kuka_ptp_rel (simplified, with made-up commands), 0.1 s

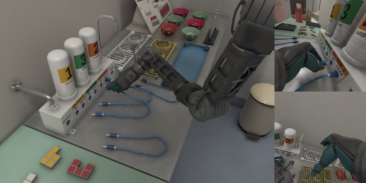R joints 78 25 -68 123 46 -116 94, 461 -33 406, 8 5 -100, 96 -26 7, 96, tips 15 -12 123, 21 106 124, 4 106 125, -13 107 122. L joints 9 6 -39 88 -46 -89 148, 537 157 56, 72 3 -70, 5 -100 1, 3, tips 15 -33 125, 16 -58 126, 7 -45 62, -10 -43 55. Torso joints 449. Base. Camera 94 859 737, 31 -69 -65, -91 -41 0

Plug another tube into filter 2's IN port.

L: PTP_REL {A1 0.41, A2 -0.44, A3 0.18, A4 -0.72, A5 -0.10, A6 -0.17, A7 0.24}
L: GRIP(0.0)
